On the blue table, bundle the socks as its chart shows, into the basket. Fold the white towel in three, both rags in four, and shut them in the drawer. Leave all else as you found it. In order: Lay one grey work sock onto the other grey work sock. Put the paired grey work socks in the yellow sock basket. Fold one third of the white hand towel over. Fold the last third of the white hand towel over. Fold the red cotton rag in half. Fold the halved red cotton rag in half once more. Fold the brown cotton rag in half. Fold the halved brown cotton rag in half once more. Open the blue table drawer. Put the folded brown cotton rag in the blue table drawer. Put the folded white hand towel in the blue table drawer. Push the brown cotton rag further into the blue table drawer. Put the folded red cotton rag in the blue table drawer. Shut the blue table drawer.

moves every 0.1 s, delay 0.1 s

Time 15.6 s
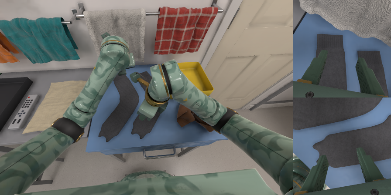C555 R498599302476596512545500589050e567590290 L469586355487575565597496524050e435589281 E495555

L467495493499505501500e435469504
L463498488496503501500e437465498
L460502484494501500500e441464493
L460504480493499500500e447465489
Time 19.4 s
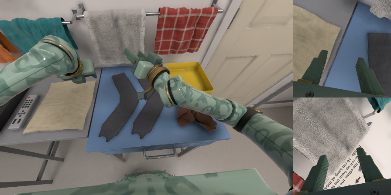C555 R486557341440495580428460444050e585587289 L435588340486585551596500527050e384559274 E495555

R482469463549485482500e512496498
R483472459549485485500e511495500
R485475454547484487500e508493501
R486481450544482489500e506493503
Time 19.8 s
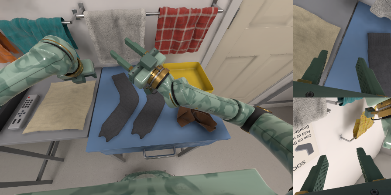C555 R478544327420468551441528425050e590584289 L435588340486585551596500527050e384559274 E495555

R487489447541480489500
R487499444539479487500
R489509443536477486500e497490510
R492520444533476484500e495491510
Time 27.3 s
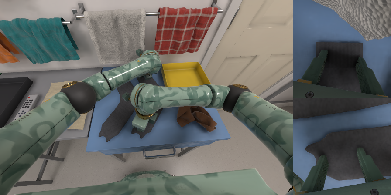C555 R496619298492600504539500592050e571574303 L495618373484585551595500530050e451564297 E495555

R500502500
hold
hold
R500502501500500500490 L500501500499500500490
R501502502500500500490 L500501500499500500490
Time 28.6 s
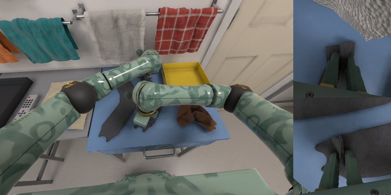C555 R497619301492600504539500592012e572574303 L495618373484585551596500529013e451564297 E495555

R502502504
R502502504500500500495 L500501500500499500495
R502502503
R502502503
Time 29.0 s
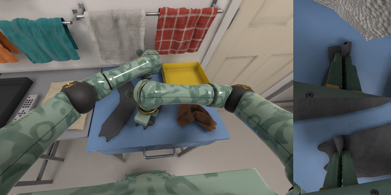C555 R497619302492600504539500592004e573574302 L495618373484585551595500530004e451564297 E495555

hold
hold
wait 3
R500497500 L499496500
R500492500 L498491500
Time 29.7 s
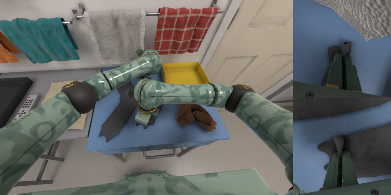C555 R498619303492600504539500592004e574574302 L495618373484585551595500530004e451564297 E495555

R498485500 L497485500
R496481499 L496481499
R494480498 L494480499
R492481498 L492481499
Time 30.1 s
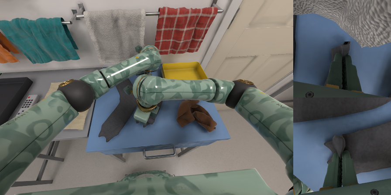C555 R497614303492600504539500592004e573569305 L494612373484585551595500530004e449563297 E495555

R489482498e486488508 L489481499e484493504
R485483498e483489507 L485482498
R482484498e480489506 L481484498
R479486497 L479486498
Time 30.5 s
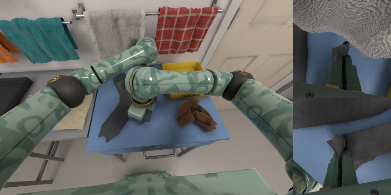C555 R492606302492600504539500592004e567564308 L490604373484585551595500530004e443560299 E495555

R478490497 L478489498
R478494497 L478494498
R477498498 L477499498
R477502498 L477503498
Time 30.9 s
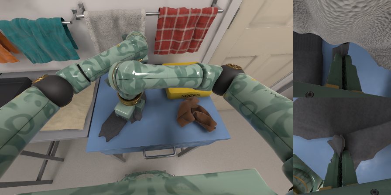C555 R483602301492600504539500592004e558560310 L481600372484585551595500530004e434560299 E495555

R478506498 L478506498
R479508497e479510494 L479508498
R480510498 L480510498
R482512498 L482512499
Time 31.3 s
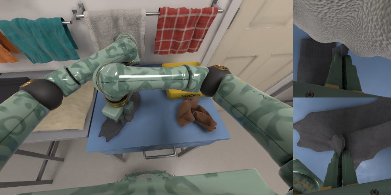C555 R474604301492600504539500592004e549561309 L472602371484585551595500530004e426562297 E495555

R484514498 L484514499
R487514498 L487515498
R490512499 L490513498
R493510499 L494510499
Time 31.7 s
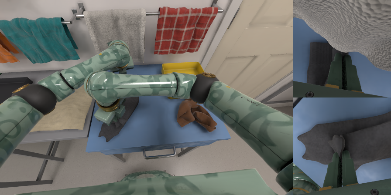C555 R467610300492600504539500592004e542565306 L465608371484585550595500530004e420565294 E495555

L496505500
R499502499
L500499499
hold
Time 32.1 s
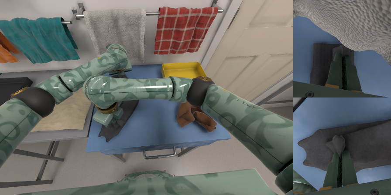C555 R465612300492600504539500592004e541567304 L463611371484585550595500530004e419567293 E495555

hold
hold
hold
hold
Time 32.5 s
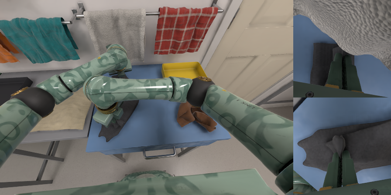C555 R465613300492600504539500592004e541567304 L463611370484585550595500530004e419567293 E495555

hold
hold
R500501499 L500501500
R499503499 L499503500
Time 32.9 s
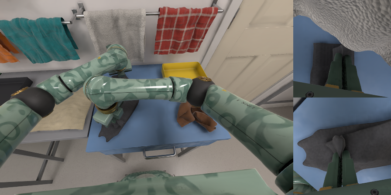C555 R465613300492600504539500592004e541567304 L463611370484585550595500530004e419567293 E495555

R498506499 L497506499
R497508499 L496508499
R497509499 L496510499
R497509499 L497509499
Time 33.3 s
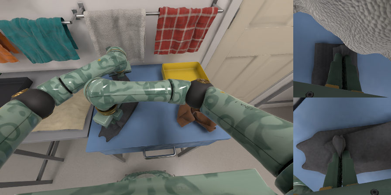C555 R464615300492600504539500592004e540569303 L462614370484585550595500530004e418568293 E495555

R498507499 L497507499
R498505499 L498505499
hold
hold
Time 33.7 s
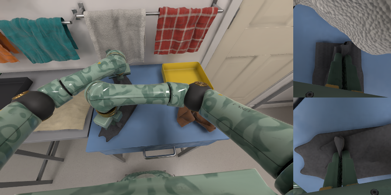C555 R463618300492600504539500592004e540571302 L461617370484585550595500530004e418569292 E495555

hold
hold
R499500498499500500511 L500500500500500500511
R498500496499500500520 L500500500500500500520
R498500495
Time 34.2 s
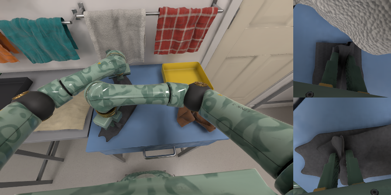C555 R463618299492600503539500592023e539571302 L461617370484585550595500530024e418569292 E495555

R498500494500500500510 L500499499500500500510
R498500494
R498500495500500500509 L500500500500500500509
R498500495 L500500500
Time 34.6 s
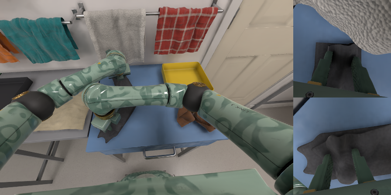C555 R462618297492600503539500592042e538571302 L461617370484585550595500530043e418569292 E495555

R498500495500500500510 L500500499500500500510
R498500494e497504497
R498500495
L500499500
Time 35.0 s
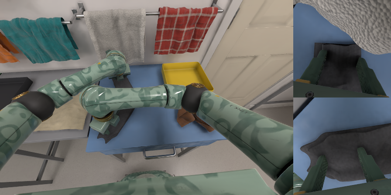C555 R461618295492600503539500592053e537571301 L461617370484585550595500530053e418569292 E495555

R500500498
hold
hold
R500500500
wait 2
L500494498
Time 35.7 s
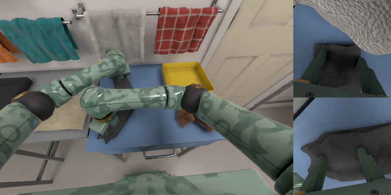C555 R461618295492600503539500592053e537572301 L461617370484585550595500530053e418569292 E495555

L501488496e495494501
L501482493e493492501
L500478490e491492500
L500478487
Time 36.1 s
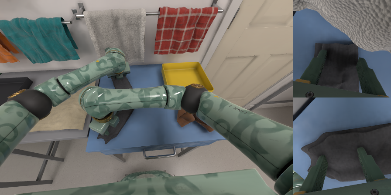C555 R461618295492600503539500592053e537572301 L461613369484585551595500530053e416567292 E495555

L498481484
L493484481
L490486480
L490490482500500500500
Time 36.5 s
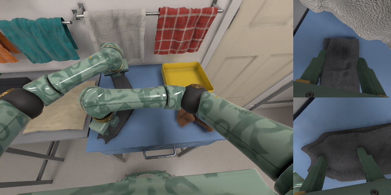C555 R461618295492600503539500592053e537572301 L460605362484585551595500530053e411565291 E495555

L492494486
L495498492
hold
L500500500
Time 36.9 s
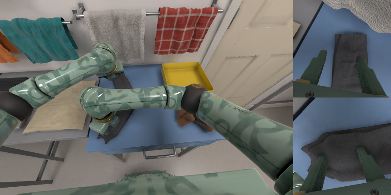C555 R461618295492600503539500592053e537572301 L456602356484585551595500530053e406565289 E495555

hold
hold
hold
L495498496500501500500
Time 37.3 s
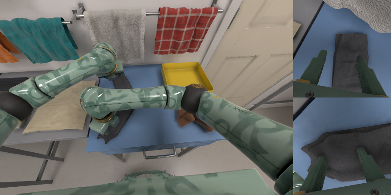C555 R461618295492600503539500592053e537572301 L456602357484585551595500530053e406565289 E495555

L488496492499502500500
L481494487498503500500
L476493484498503499500
L473493482498504499500
